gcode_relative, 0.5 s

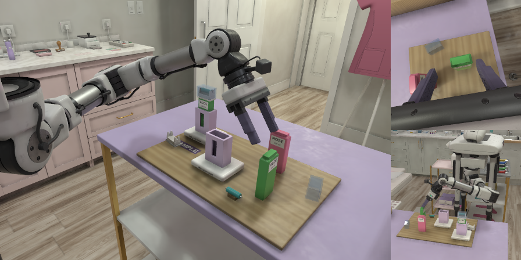R 684 -241 169, 5 -57 -82, -100 -7 -1, 72. Camera 188 -542 453, 61 65 -45, 73 -68 1

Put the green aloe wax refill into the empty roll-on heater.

G91 G1 X-8.7 Y-19.0 Z-44.9 A0.0 B0.0 C0.5 S72.0
